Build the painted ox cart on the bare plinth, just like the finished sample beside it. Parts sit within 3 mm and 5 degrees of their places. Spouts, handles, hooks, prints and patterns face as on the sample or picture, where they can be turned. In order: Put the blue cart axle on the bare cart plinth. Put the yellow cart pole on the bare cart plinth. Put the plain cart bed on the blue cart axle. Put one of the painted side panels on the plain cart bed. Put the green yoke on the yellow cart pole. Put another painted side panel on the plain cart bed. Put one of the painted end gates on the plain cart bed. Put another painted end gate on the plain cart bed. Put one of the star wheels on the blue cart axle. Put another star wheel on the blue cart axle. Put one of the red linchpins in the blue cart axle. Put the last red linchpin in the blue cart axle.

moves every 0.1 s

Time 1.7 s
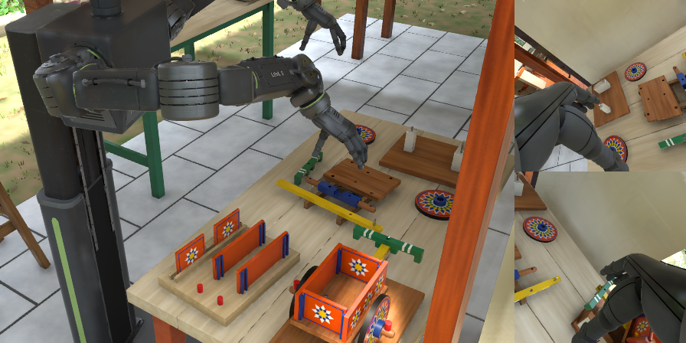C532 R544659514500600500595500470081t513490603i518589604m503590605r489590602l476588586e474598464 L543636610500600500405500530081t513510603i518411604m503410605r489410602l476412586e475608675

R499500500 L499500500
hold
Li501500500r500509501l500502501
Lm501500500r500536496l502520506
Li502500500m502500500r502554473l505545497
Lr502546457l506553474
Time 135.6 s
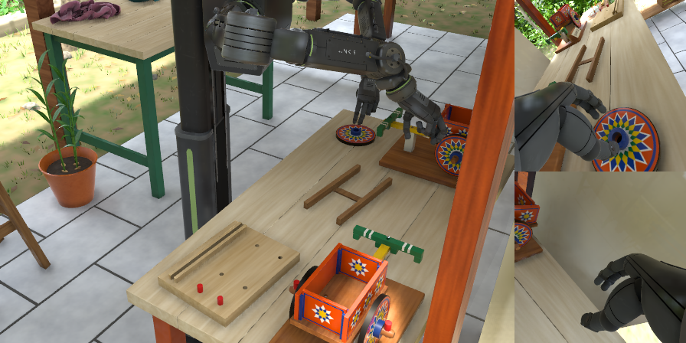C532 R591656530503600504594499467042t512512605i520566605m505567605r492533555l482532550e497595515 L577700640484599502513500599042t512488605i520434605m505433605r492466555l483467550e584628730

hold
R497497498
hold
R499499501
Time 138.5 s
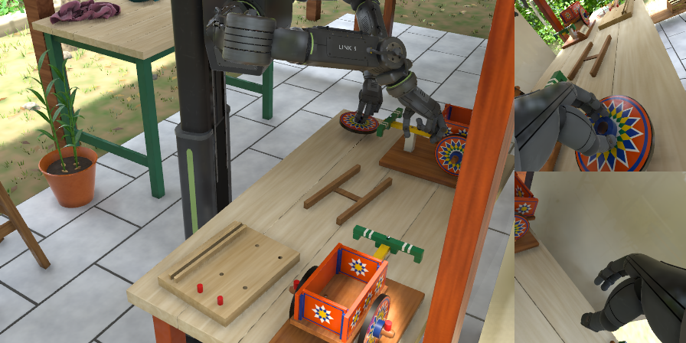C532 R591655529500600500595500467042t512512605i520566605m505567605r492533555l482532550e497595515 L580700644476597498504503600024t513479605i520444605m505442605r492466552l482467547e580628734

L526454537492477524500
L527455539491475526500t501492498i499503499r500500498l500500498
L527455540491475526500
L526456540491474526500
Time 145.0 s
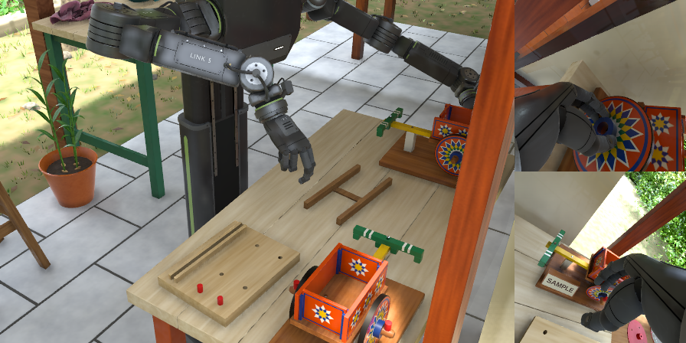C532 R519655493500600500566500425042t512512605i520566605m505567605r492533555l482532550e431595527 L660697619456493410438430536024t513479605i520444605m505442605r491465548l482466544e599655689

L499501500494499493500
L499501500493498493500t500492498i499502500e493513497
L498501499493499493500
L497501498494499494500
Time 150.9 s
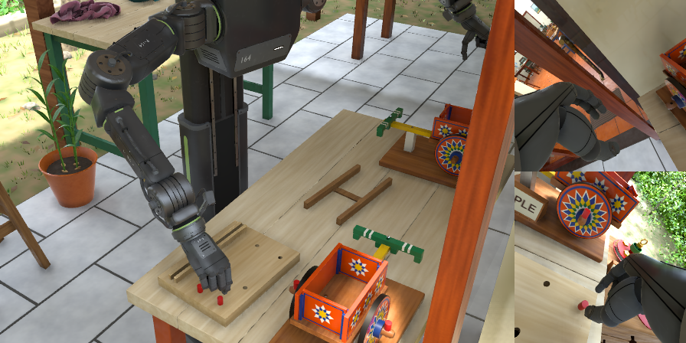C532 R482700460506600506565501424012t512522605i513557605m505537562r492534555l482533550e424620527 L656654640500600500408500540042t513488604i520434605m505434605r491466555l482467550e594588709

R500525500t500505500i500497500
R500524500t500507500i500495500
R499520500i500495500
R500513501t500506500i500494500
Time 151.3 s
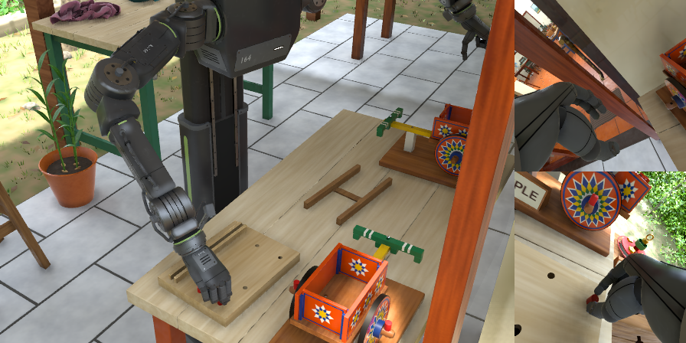C532 R482707460507600506565500424004t513528605i513552606m505537562r492534555l482533550e427624526 L656654639500600500408500540042t513488604i520434605m505434605r491466555l482467550e594588709

R500507501t500506500i501494500
Ri501494500e503496499
Rt501505498i501496498
Rt501509496i501491496m500500498r500500498l500500498
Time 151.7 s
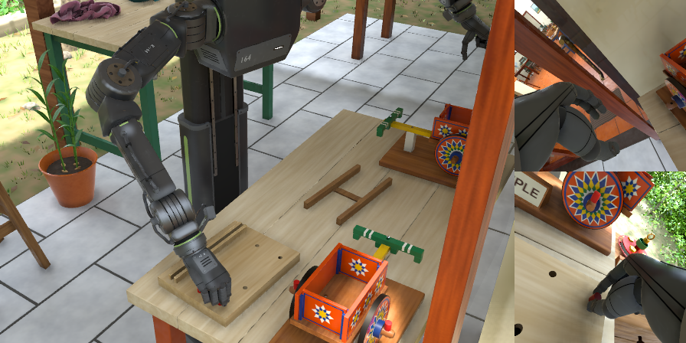C532 R482708460507600506565500424002t512529605i513550606m505537562r492534555l482533550e428624525 L656654640500600500408500540042t513488604i520434605m505434605r491466555l482467550e594588709

Rt502513495i502487495m500500497l501500498
Rr500500497 L499500501
Ri502488496m500500497l501501498
R499495501499500500500t501510497i502490497m500500497r500500498 L494500497500503500500
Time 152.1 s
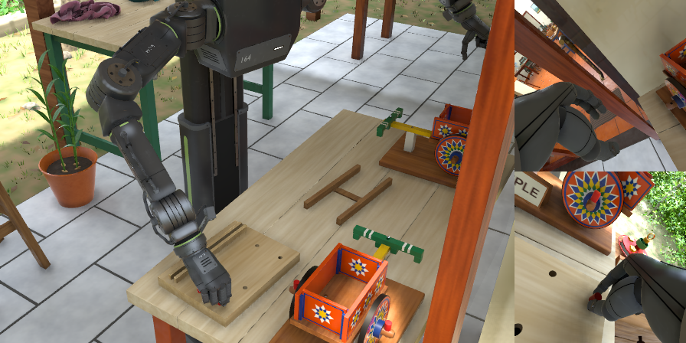C532 R482708460507600506565500424001t513530605i513549605m505537559r492534553l483533548e428624525 L656654640500600500408500540042t513488604i520434605m505434605r491466555l482467550e594588709

R499487501t501509497i501492497r500500498l500500498 L485501489500507500500
R500477501t501508498i501493498m500500497r500500498l500500498 L474501478500513500500
R502470502500501500500t501507498i501494498r500500498 L463501468500519500500e502500497
R508465504500503500500t501506498i501494498m500500498r500501498l500501498e488487504 L455500461500523500500e503500495
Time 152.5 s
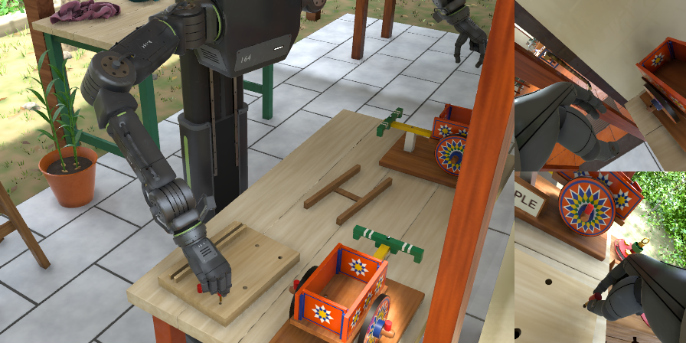C532 R483700460507600505565499424001t513530605i513550606m505537556r492534550l482533546e426621526 L647654632501600501416500554042t513488604i520434605m505434605r491466555l482467550e594588709

R518461508500505500500 L450501458500525500500e506501492
R527459511500507500500i500495498 L449501456499525501500e508501489
R534457514500508500500t500506498m500500501 L448501456499526501500
R535458514500509500500r500500501l500500501 L448501456499526501500
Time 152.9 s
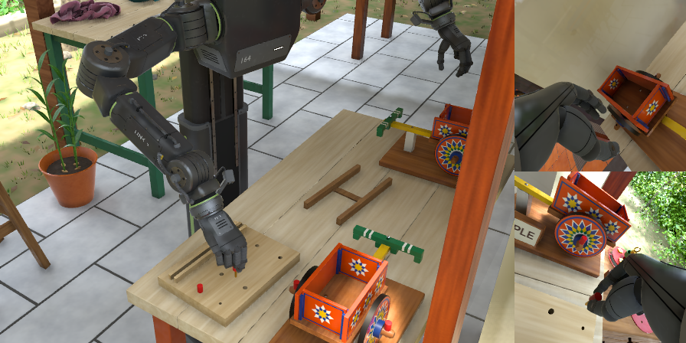C532 R492687464507600505559500419001t513530604i513550605m505537556r492535549l482534544e423615527 L630654617501600501434500575042t513488604i520434605m505434605r491466555l482467550e596588705

R535460514500509500500 L448500455499526501500
R530465513500508500500t501505499m500500501 L448500455499526501500
R524472510500506500500 L448501455499526501500
R516482507501504500500i501495499 L448501455499526501500
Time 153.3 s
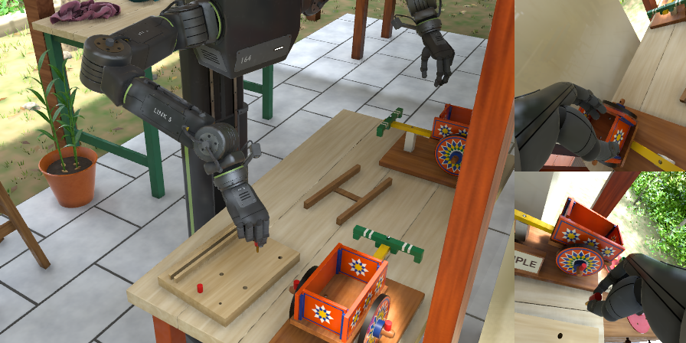C532 R502675467507600504551499414002t513530605i513550605m505537557r492535550l482534545e426612526 L614654602501600501459500591042t513488604i520434605m505434605r491466555l482467550e600583695

R508491504 L447501455499526501500
L447501455499526501500
L447501455499526501500
L448501456499526501500e504492448
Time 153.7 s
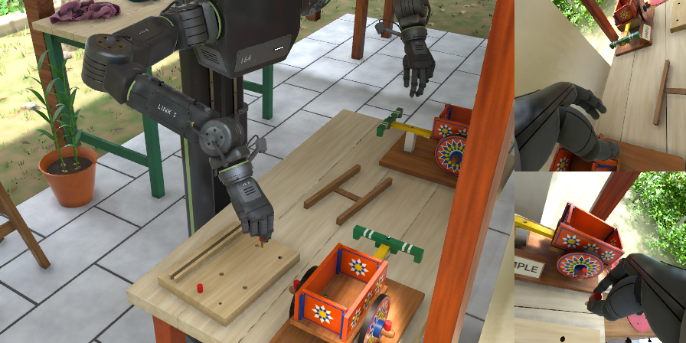C532 R503674468507600505550500414002t513530605i513551606m505537557r492535550l482534545e427611525 L597654587500600501487499599042t513488604i520434605m505434605r491466555l482467550e601576678

L450501457499525501500e506500451
L456501463499522501500e507507458
L465501471499517501500e508512468
L476501481499512500500e507512480
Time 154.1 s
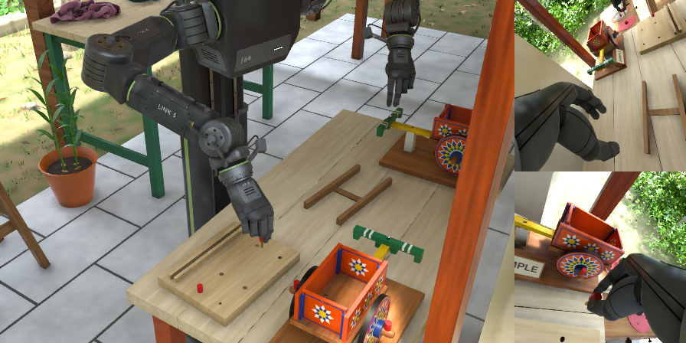C532 R503674468507600505551500414002t513530605i513551606m505537557r492535550l482534545e427611525 L583654575500600501511499599042t513488604i520434605m505434605r491466555l482467550e603577664

L487501490
hold
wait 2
R500500501
hold
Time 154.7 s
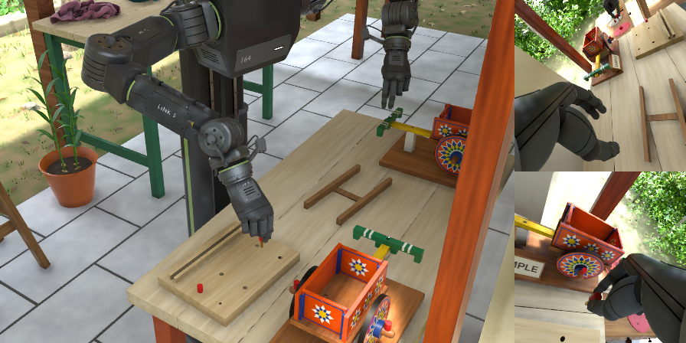C532 R503674468507600505551500414002t513530605i513551606m505537557r492535550l482534545e427611525 L581654574500600500515500599042t513488604i520434605m505434605r491466555l482467550e604579661

hold
hold
L500500502
hold
hold
L500501501
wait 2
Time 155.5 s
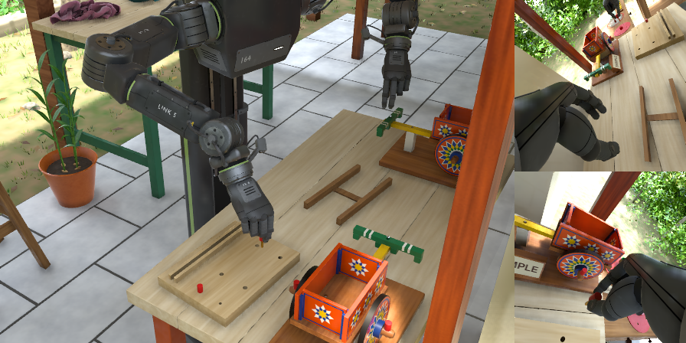C532 R503674468507600505551500414002t513530605i513551606m505537557r492535550l482534545e427611525 L581654574500600500515500599042t513488604i520434605m505434605r491466555l482467550e604579661

B500501503
B499503510
B497506521
B496509533
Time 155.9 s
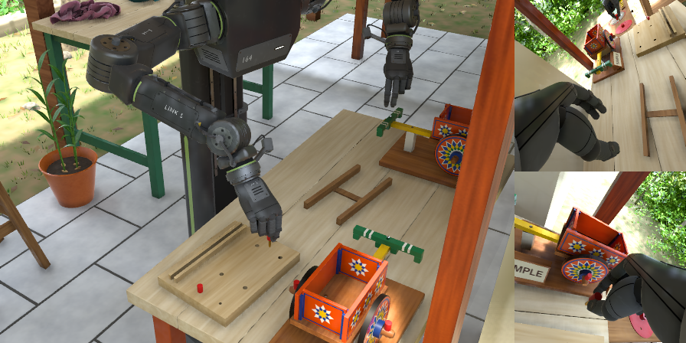C532 R509674469507600505553500415002t513530605i513551606m505537557r492535550l482534545e431611525 L583654577500600500512499599042t513488604i520434605m505434605r491466555l482467550e604579666

B495512544
B494515554
B492518562
B491519568
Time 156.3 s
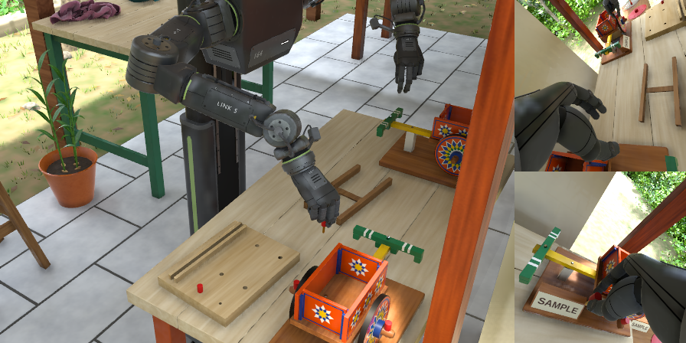C532 R538674481506600506566500425001t513530605i513551606m505537557r492535550l482534545e453611524 L595654600500600500496500600042t513488604i520434605m505434605r491466555l482467550e602579690

B491520573
B491521577
B490522579
B490522579
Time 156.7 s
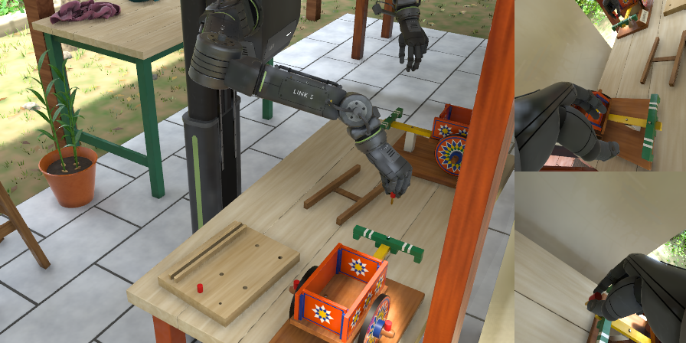C532 R577674507505600507581500441001t513530605i513551606m505537557r492535550l482534545e484611529 L606654635500600500474500597042t513488604i520434605m505434605r491466555l482467550e592579725

B490522578
B490521574
R498500500500500499500 B491519568
R498500500 B493517561
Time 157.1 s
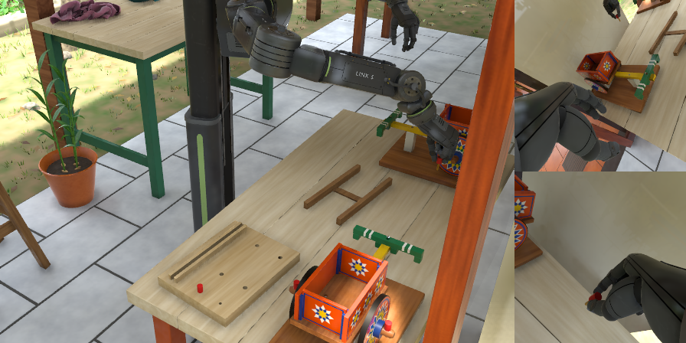C532 R609674540503600508592500461001t513530605i513551606m505537557r492535550l482534545e513611541 L608654671500600500453500588042t513488604i520434605m505434605r491466555l482467550e575579755

B494515554
B495512545
B496509534
L499500499500500500500 B497507522
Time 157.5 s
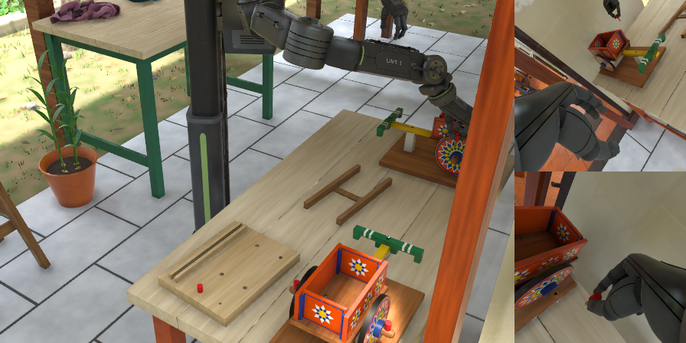C532 R624674564503600508597500474001t513530605i513551606m505537557r492535550l482534545e529611551 L606654694500600500441500581042t513488604i520434605m505434605r491466555l482467550e561579772

L499500499 B499504511
hold
hold
hold
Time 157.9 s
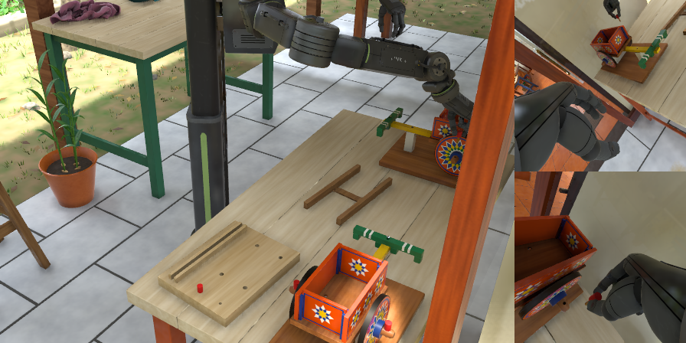C532 R627674567502600509597500476001t513530605i513551606m505537557r492535550l482534545e532611552 L606654696500600500440500580042t513488604i520434605m505434605r491466555l482467550e559579775

hold
hold
hold
hold
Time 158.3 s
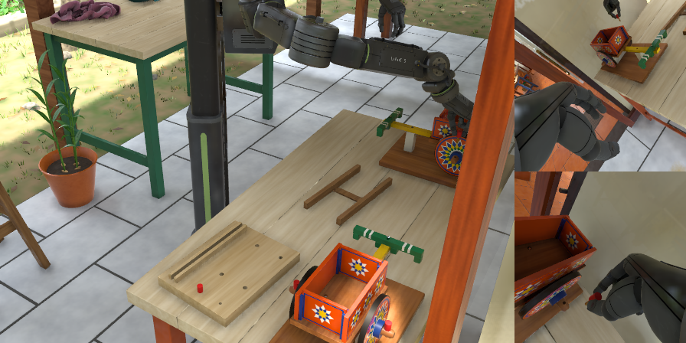C532 R626674567503600509597500476001t513530605i513551606m505537557r492535550l482534545e532611552 L605654697500600500440500580042t513488604i520434605m505434605r491466555l482467550e559579775

R502506506499502499500
R504512512499505498500
R505521517499506498500
R505526516499506498500
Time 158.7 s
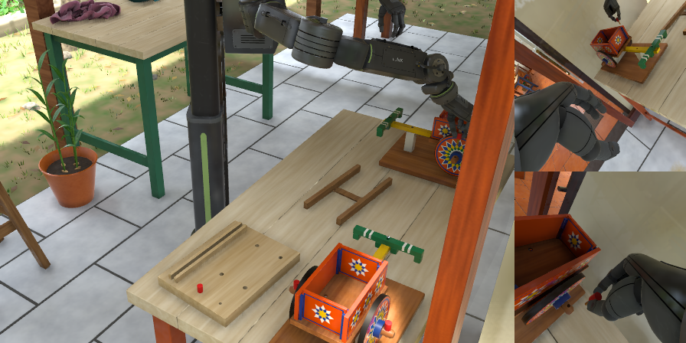C532 R628677570504600508596498472001t513530605i513551606m505537557r492535550l482534545e534611553 L605654696500600500440500580042t513488604i520434605m505434605r491466555l482467550e559579775

R503527511
R501522506
R499514502
hold
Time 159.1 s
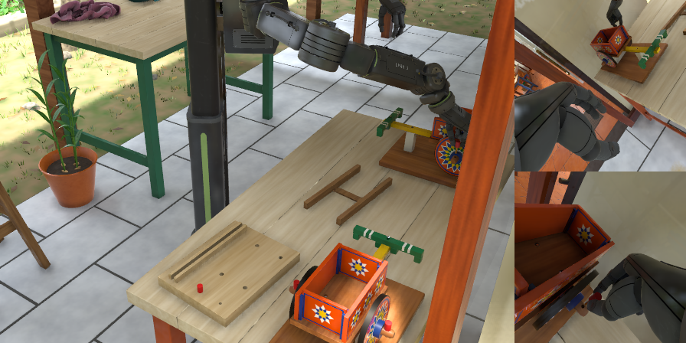C532 R629685572505600507595497469001t513530605i513551606m505537557r492535550l482534545e537614555 L605654696500600500440500580042t513488604i520434605m505434605r491466555l482467550e559579775

hold
hold
hold
R499504501499500500500
R499508501
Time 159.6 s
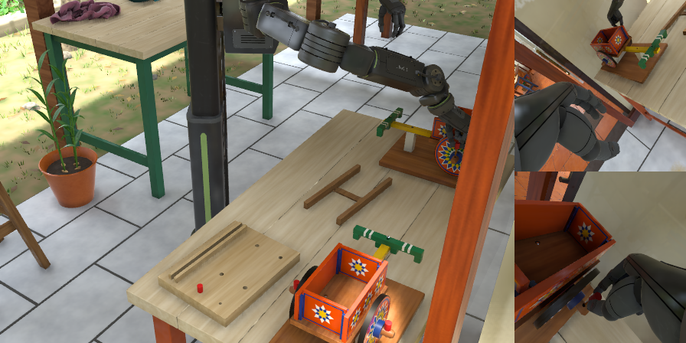C532 R629685572505600507595497469001t513530605i513551606m505537557r492535550l482534545e537614555 L605654696500600500440500580042t513488604i520434605m505434605r491466555l482467550e559579775

R500511501499500499500
R500512500
R499513500
R498513500
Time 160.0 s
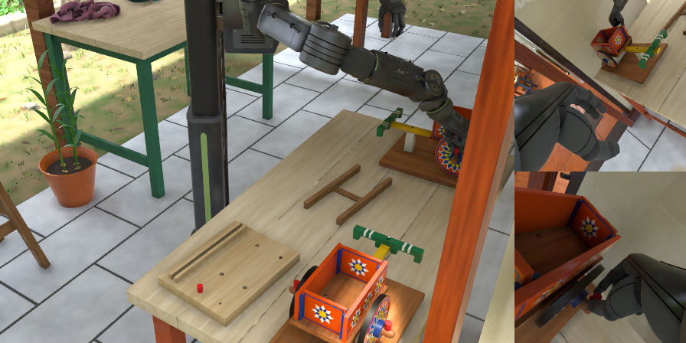C532 R629689572506600506595496469001t513530605i513551606m505537557r492535550l482534545e538616555 L605654696500600500440500580042t513488604i520434605m505434605r491466555l482467550e559579775

R499510501
hold
hold
R499500500
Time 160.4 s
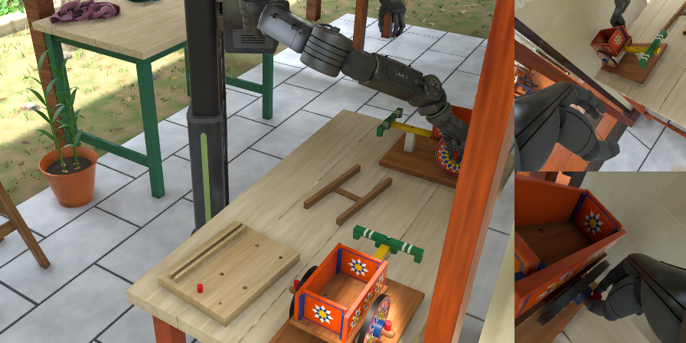C532 R629692572506600506595496469001t513530605i513551606m505537557r492535550l482534545e539617556 L605654696500600500440500580042t513488604i520434605m505434605r491466555l482467550e559579775

hold
hold
hold
Rt501503499i500496499
R499499500t500501500i500499500
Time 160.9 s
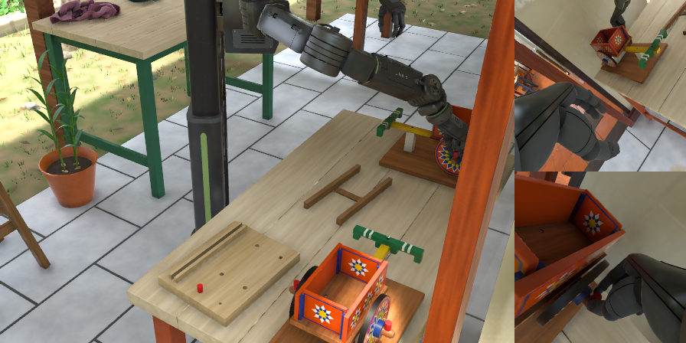C532 R629692572506600506595496469002t513530605i513551606m505537557r492535550l482534545e539616556 L605654696500600500440500580042t513488604i520434605m505434605r491466555l482467550e559579775

R499498500t500499500i500501500
R499496500t500499500i500501500
R497488500t500498500i500502500e497493499
R494479497499501500500t500497500i500503500
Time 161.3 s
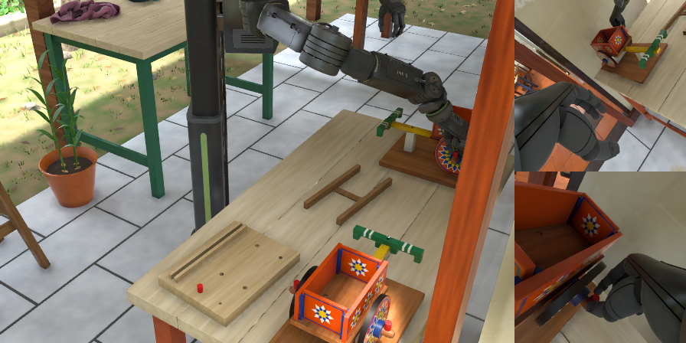C532 R629689572506600506595496469004t513528605i513553606m505537557r492535550l482534545e538616555 L606654696500600500440500580042t513488604i520434605m505434605r491466555l482467550e559579775

R480478488498502501500t500494500i500505500m500500501r500500501l500500501
R466482478498503502500m500499503r500499502l500499502
R452491470497504503500r500498503
R445498466497505503500m500499503l500499503
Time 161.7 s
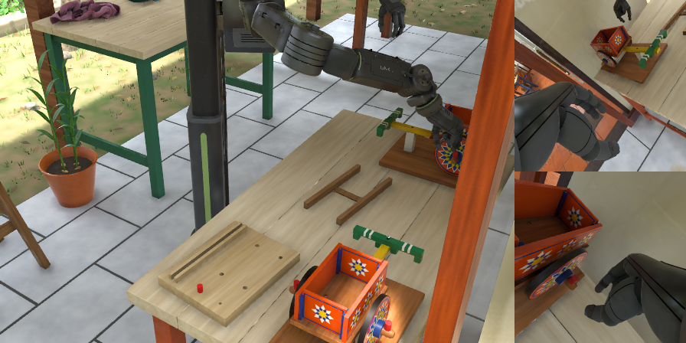C532 R617684565504600503594497465011t513523605i513557606m505536559r492533553l482533547e528614551 L605654696500600500440500580042t513488604i520434605m505434605r491466555l482467550e559579774

R442502464496506503500m500500502r500500502
R441503463496506503500m500500502
R440503462496506504500r500500501l500500501
R440504462497506504500m500501501r500500501
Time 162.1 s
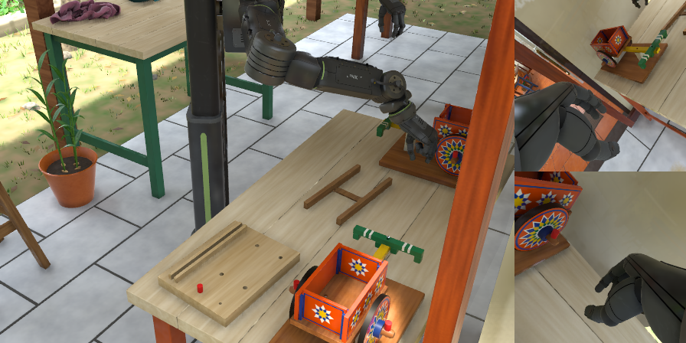C532 R598684552501600498591498459012t513522605i513557606m505536562r492533554l482533549e508617547 L605654696500600500440500580042t513488604i520434605m505434605r491466555l482467550e559579774

R440504462496506504500m500501501r500500501e439515503
R440504462496506503500e439515507
R440504462496506503500
R440503462496506503500
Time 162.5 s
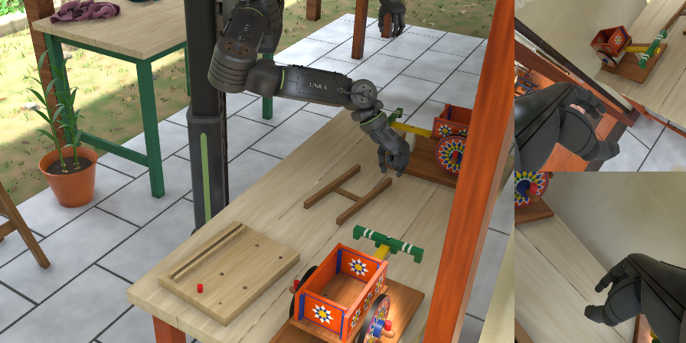C532 R578685539498600494588499453012t513522605i513557606m505537562r492534555l482533550e488622549 L605654696500600500440500580042t513488604i520434605m505434605r491466555l482467550e559579774

R440504463496506504500
R441503462496506504500
R441504462496506504500e457501518
R441503462496506503500e461500519
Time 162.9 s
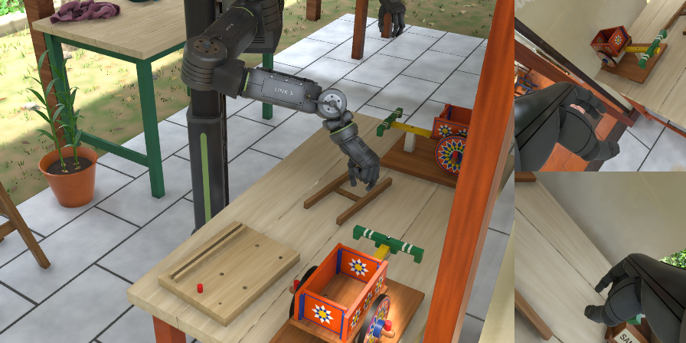C532 R558686526493599490585501447012t513522605i513557606m505537562r492534555l482533550e472623554 L605654696500600500440500580042t513488604i520434605m505434605r491466555l482467550e559579774

R441503462496506503500e462497520
R440503462496506503500e468496519
R440504462496506503500e470494519
R441504462496506503500e475494517
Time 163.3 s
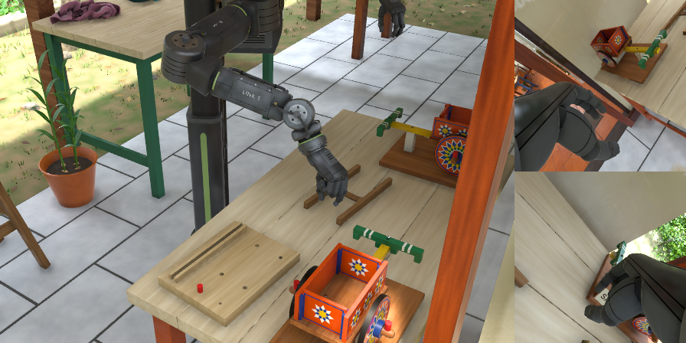C532 R538687513489598487581501441012t513522605i513557606m505537562r492534555l482533550e460622561 L605654696500600500440500580042t513488604i520434605m505434605r491466555l482467550e559579774

R441504462496506503500e479492515
R441503462496506504500e484492512
R441503462496506504500e485492512
R441503462495506504500
